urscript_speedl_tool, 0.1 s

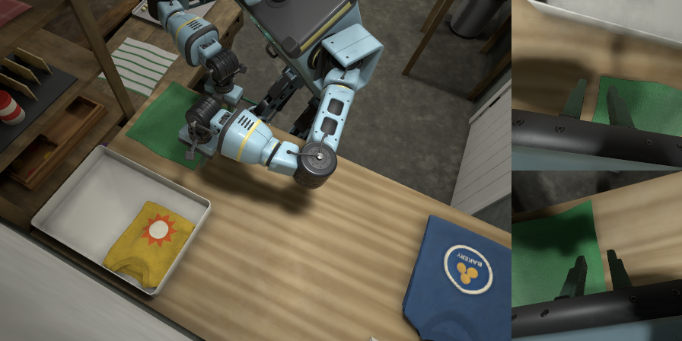R -64 905 694, -1 100 0, 89 1 -46, 31. L -140 903 504, -18 98 -9, -87 -11 48, 31. Base. Camera 991, 4 89 46, 100 -4 0

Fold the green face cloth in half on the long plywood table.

speedl(in_tool([0.101, -0.006, 0.053, 0.00, 0.00, 0.00]), a=5) # right
rq_move(183) # right
speedl(in_tool([-0.024, 0.033, 0.045, 0.17, 0.09, 0.03]), a=5) # left
rq_move(183) # left
set_base([0.000, 0.000, 0.00])
